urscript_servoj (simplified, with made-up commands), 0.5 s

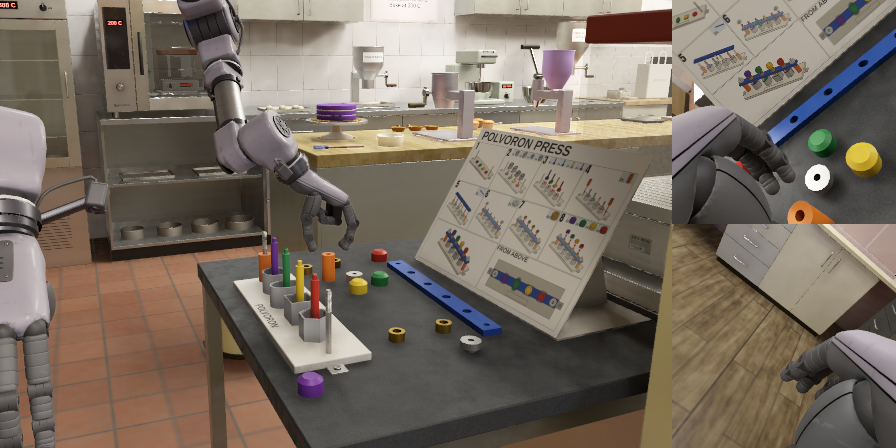R joints 39 -20 31 147 38 -152, 620 58 124, 0 0 -100, 100 0 0, 96, tips 15 -12 123, 26 105 124, 5 106 125, -16 106 122, -40 102 103. L joints -48 25 97 -23 -58 117, 104 510 71, 0 0 -100, -8 -100 0, 44, tips 15 -18 125, 23 -76 125, 5 -76 125, -11 -40 66, -27 -38 59. Torso joints 725. Base. Camera 1143 117 397, -90 35 -25, 37 93 0
right: servoj([0.6887, -0.3456, 0.5365, 2.5610, 0.6661, -2.6498])
right: rq_move(0)
right: set_thumb([0.015, -0.012, 0.123])
right: set_index([0.026, 0.105, 0.124])
right: set_middle([0.005, 0.106, 0.125])
right: set_ring([-0.016, 0.106, 0.122])
right: set_little([-0.040, 0.102, 0.103])
left: servoj([-0.8295, 0.4408, 1.7003, -0.3993, -1.0139, 2.0450])
left: rq_move(139)
left: set_thumb([0.015, -0.018, 0.125])
left: set_index([0.023, -0.076, 0.125])
left: set_middle([0.005, -0.076, 0.125])
left: set_ring([-0.011, -0.040, 0.066])
left: set_little([-0.027, -0.038, 0.059])
set_torso([0.725])
set_base([0.000, 0.000, 0.0000])

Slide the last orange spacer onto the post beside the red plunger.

right: servoj([0.6891, -0.3453, 0.5363, 2.5618, 0.6662, -2.6504])
left: servoj([-0.8020, 0.4188, 1.6509, -0.4202, -0.9862, 2.0432])
left: rq_move(166)
left: set_thumb([0.015, -0.024, 0.125])
left: set_index([0.023, -0.072, 0.125])
left: set_middle([0.005, -0.071, 0.125])
left: set_ring([-0.012, -0.040, 0.066])
